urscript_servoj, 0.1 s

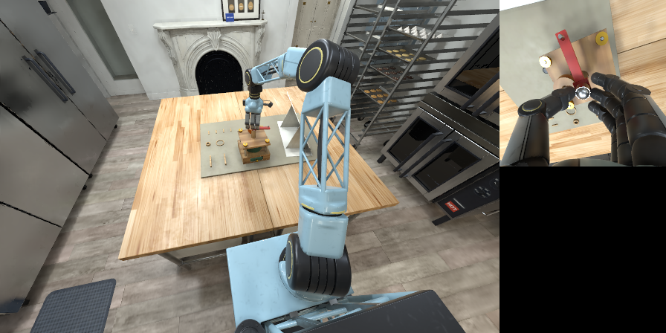R joints 20 44 29 78 -22 63 -145, 843 -26 1164, 0 1 -100, -92 38 0, 24, tips 0 -25 176, 30 23 178, 0 23 178, -30 22 178. Torso joints 645. Base. Camera 14 186 1791, 62 -14 -77, -22 -98 0
servoj([0.3429, 0.7739, 0.5076, 1.3693, -0.3838, 1.0933, -2.5313])
rq_move(214)
set_thumb([0.000, -0.025, 0.176])
set_index([0.030, 0.023, 0.178])
set_middle([0.000, 0.023, 0.178])
set_ring([-0.030, 0.022, 0.178])
set_torso([0.645])
set_base([0.000, 0.000, 0.0000])

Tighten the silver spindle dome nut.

servoj([0.3348, 0.7699, 0.4936, 1.3707, -0.3729, 1.0896, -2.4768])
rq_move(220)
set_thumb([0.000, -0.021, 0.175])
set_index([0.030, 0.022, 0.178])
set_middle([0.000, 0.022, 0.178])
set_ring([-0.030, 0.021, 0.178])
set_base([0.000, 0.000, -0.0001])
